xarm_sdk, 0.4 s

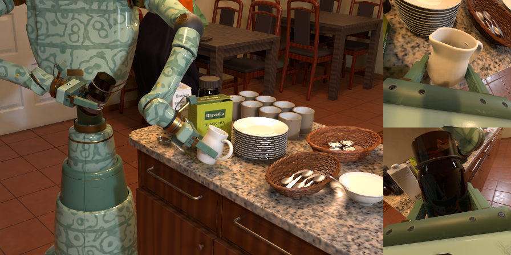R 344 137 1059, 15 96 -23, 99 -16 -1, 73. L 448 491 961, -18 76 -62, 97 26 3, 74. Camera 1774 534 1533, -93 -7 -36, -8 100 2
right.set_servo_cartesian([344.4, 136.8, 1058.8, -176.8, -76.5, 77.7])
right.set_gripper_position(561)
left.set_servo_cartesian([448.4, 491.1, 961.4, 176.8, -51.3, 107.5])
left.set_gripper_position(568)

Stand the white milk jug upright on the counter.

right.set_servo_cartesian([343.7, 136.6, 1059.3, -176.9, -76.5, 77.8])
right.set_gripper_position(486)
left.set_servo_cartesian([455.6, 483.6, 955.3, 180.2, -71.2, 101.5])
left.set_gripper_position(529)
